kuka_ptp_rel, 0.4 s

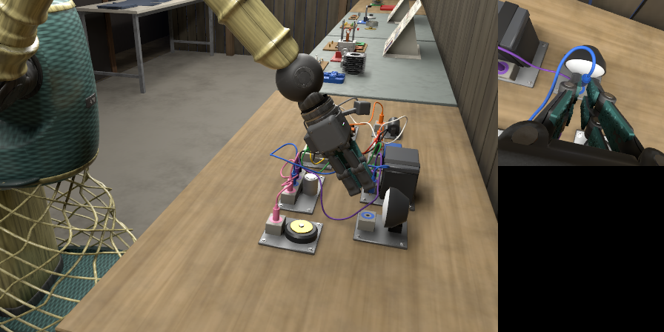R joints 142 9 -5 97 -28 -11 28, 898 -377 102, 55 -12 -83, -22 -97 0, 12. Torso joints 489. Base. Camera 755 -1140 501, -8 89 -44, 100 10 0

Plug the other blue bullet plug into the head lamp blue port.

PTP_REL {A1 -0.77, A2 -0.86, A3 -0.88, A4 -0.05, A5 -0.07, A6 0.98, A7 0.19}
GRIP(0.0)
